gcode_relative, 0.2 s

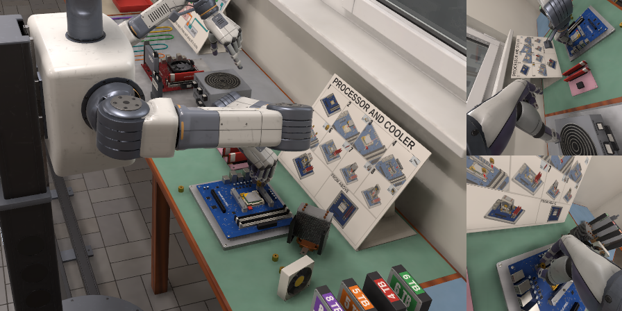R 486 -31 49, 0 0 -100, 62 -78 1, 2, tips 14 33 125, 16 58 126, 6 44 68, -10 40 59, -21 39 54. L 519 319 242, 32 12 -94, -34 94 0, 65, tips 15 7 124, 15 -101 125, 6 -44 74, -10 -40 66, -21 -39 60. Camera -166 -1168 1008, 37 74 -56, 92 -39 8

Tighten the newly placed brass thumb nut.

T1 G91 G1 X-1.1 Y-0.6 Z0.1 A0.1 B0.0 C-19.7 S0.0
T1 M100 (middle) 0.0 0.1 -1.7
T2 G91 G1 X0.2 Y-0.3 Z0.0 A0.0 B0.0 C0.0 S64.4
